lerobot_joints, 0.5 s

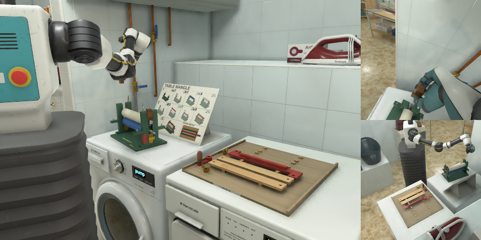R joints 67 23 55 45 -98 -16, 638 -338 1175, -12 32 -94, 94 34 0, 24, tips 15 28 124, 21 67 125, 4 67 126, -13 62 121, -27 63 109. Torso joints 443. Base. Camera -821 -216 1306, 92 -28 -26, -30 -95 -2
{"j1.pos": 67.2, "j2.pos": 23.1, "j3.pos": 54.7, "j4.pos": 45.5, "j5.pos": -97.6, "j6.pos": -16.2, "grip.pos": 25, "thumb_x.pos": 15.1, "thumb_y.pos": 27.8, "thumb_z.pos": 124.3, "index_x.pos": 20.9, "index_y.pos": 67.3, "index_z.pos": 125.1, "middle_x.pos": 4.3, "middle_y.pos": 66.6, "middle_z.pos": 125.6, "ring_x.pos": -12.9, "ring_y.pos": 61.7, "ring_z.pos": 121.1, "little_x.pos": -27.5, "little_y.pos": 63.0, "little_z.pos": 109.4, "t1.pos": 443.5, "forward.pos": 0.0, "left.pos": 0.0, "turn_left.pos": 0.0}

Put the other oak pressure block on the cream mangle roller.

{"j1.pos": 58.9, "j2.pos": 23.4, "j3.pos": 53.7, "j4.pos": 48.1, "j5.pos": -90.0, "j6.pos": -23.9, "grip.pos": 10, "thumb_x.pos": 15.6, "thumb_y.pos": 46.1, "thumb_z.pos": 119.2, "index_x.pos": 21.1, "index_y.pos": 56.6, "index_z.pos": 122.2, "middle_x.pos": 4.6, "middle_y.pos": 57.7, "middle_z.pos": 122.6, "ring_x.pos": -12.9, "ring_y.pos": 61.7, "ring_z.pos": 121.1, "little_x.pos": -27.5, "little_y.pos": 62.9, "little_z.pos": 109.4, "t1.pos": 443.5, "forward.pos": 0.2, "left.pos": 0.1, "turn_left.pos": 0.0}
